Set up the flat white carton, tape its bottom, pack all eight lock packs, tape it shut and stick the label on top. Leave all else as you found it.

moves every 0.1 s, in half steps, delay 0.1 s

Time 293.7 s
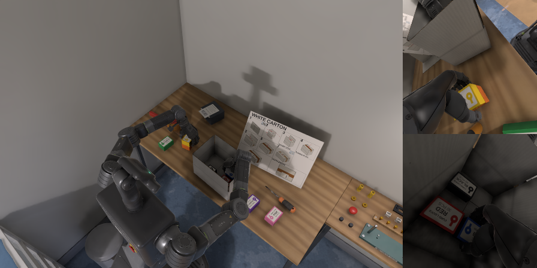C552 R528862460518597481433526569052t515512624i521578625m504578625r487577622l472575609e523803379 L465854516478597513417474549071t515496625i521411625m504410625r488411621l473409608e393801483

L501498496
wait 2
R495450497
R490402497
R482364497e530450497 L500496497
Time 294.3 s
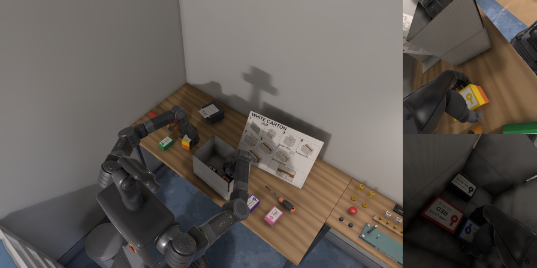C552 R528857460518597481432526569052t515512624i521578625m504578625r487577622l472575609e526801378 L465854516478597513417474549071t515496625i521411625m504410625r488411621l473409608e393801483

R476360495
R475352494
R479352492499498502500
R491358481
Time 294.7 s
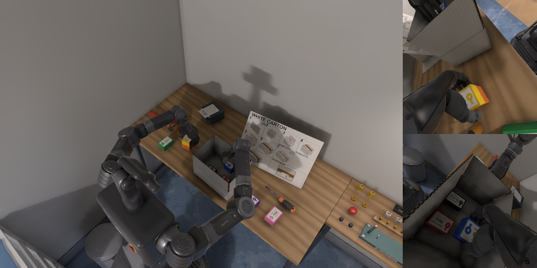C552 R524830459518597482433526569052t515512624i521578625m504578625r487577622l472575609e530790379 L465854516478597513417474549071t515496625i521411625m504410625r488411621l473409608e393801483

R508374464 L501488498t500503500i500497500m500497500r500496500l500497499
R542406431500500500500e548450453 L503440495
R571438401e564466418 L508386489499502502500e504454518
R599470372e568488388 L516346482499506502500e516438522
